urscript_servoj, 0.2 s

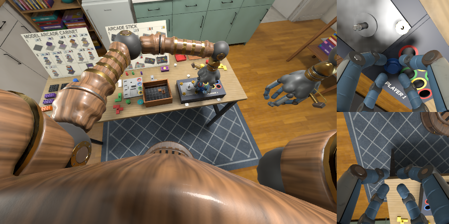R joints 96 89 -89 127 90 -92 -26, 447 -524 999, 0 0 -100, 55 84 0, 30, tips 0 -25 178, 25 0 179, 0 25 179, -24 0 178. L joints 3 80 -95 89 81 -85 -75, 585 -192 872, 0 0 -100, 95 32 0, 41, tips 0 31 179, 31 0 179, 0 -30 179, -30 0 178. Torso joints 297. Base. Camera 84 -7 1522, 41 5 -91, 11 -99 -1
servoj([1.6739, 1.5585, -1.5462, 2.2149, 1.5681, -1.6013, -0.4509]) # right
rq_move(215) # right
set_thumb([0.000, -0.025, 0.178]) # right
set_index([0.025, 0.000, 0.179]) # right
set_middle([0.000, 0.025, 0.179]) # right
set_ring([-0.024, 0.000, 0.178]) # right
servoj([0.0589, 1.3973, -1.6539, 1.5481, 1.4067, -1.4772, -1.3152]) # left
rq_move(201) # left
set_thumb([0.000, 0.031, 0.179]) # left
set_index([0.031, 0.000, 0.179]) # left
set_middle([0.000, -0.030, 0.179]) # left
set_ring([-0.030, 0.000, 0.178]) # left
set_torso([0.297])
set_base([0.000, 0.000, 0.0000])

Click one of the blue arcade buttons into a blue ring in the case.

set_index([0.025, 0.000, 0.178]) # right
servoj([0.0604, 1.4040, -1.6452, 1.5535, 1.4130, -1.4866, -1.3134]) # left
set_index([0.030, 0.000, 0.178]) # left
set_middle([0.000, -0.031, 0.179]) # left
set_base([0.000, 0.000, -0.0002])
